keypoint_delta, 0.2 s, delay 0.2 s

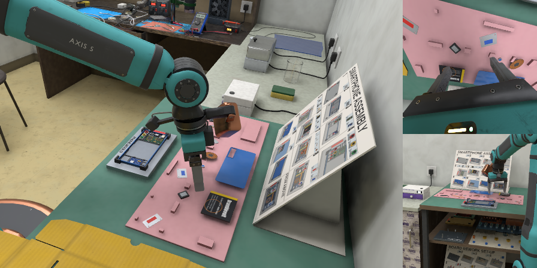R 32 471 547, 19 98 -5, -8 7 99, 90. Camera 523, 5 55 83, 100 -9 0

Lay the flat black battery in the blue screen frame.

R527502443474503497561488487
